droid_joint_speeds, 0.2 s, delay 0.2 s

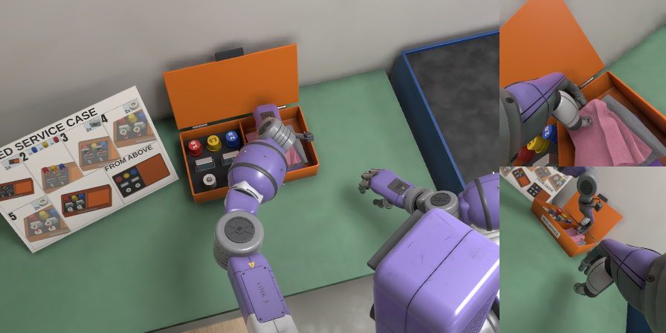R joints 106 72 -123 140 6 -48 85, 399 -171 91, 24 9 -97, 91 33 26, 27, tips 15 26 124, 21 68 125, 4 68 125, -13 68 122. L joints 98 5 -102 50 58 -43 52, 678 -20 62, 8 -2 -100, -98 20 -8, 26, tips 15 -26 124, 21 -67 126, 4 -67 125, -12 -68 121. Torso joints 494. Base. Camera 69 255 1300, 39 -13 -91, -38 -93 -3

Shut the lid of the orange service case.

[0.00, 0.00, 0.00, 0.00, 0.00, 0.00, 0.00, 0.72, 0.000, 0.000, 0.000, 0.000, 0.000, 0.000, 0.000, 0.000, 0.000, 0.000, 0.000, 0.000, 0.04, 0.09, 0.04, 0.10, -0.08, 0.10, 0.00, 0.73, 0.000, 0.000, 0.000, 0.000, 0.000, 0.000, 0.000, 0.000, 0.000, 0.000, 0.000, 0.000, 0.000, 0.000, 0.000, 0.00]
